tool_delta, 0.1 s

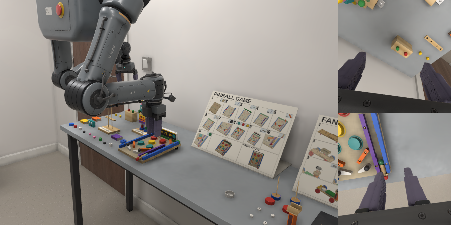R -50 393 1045, 2 100 3, 70 1 -71, 33. L -226 285 1527, 11 97 20, -94 4 33, 94. Base. Camera 536, 1 28 96, 100 -3 0

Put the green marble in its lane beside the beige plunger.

R505530489499497500526 L499499500500500500500
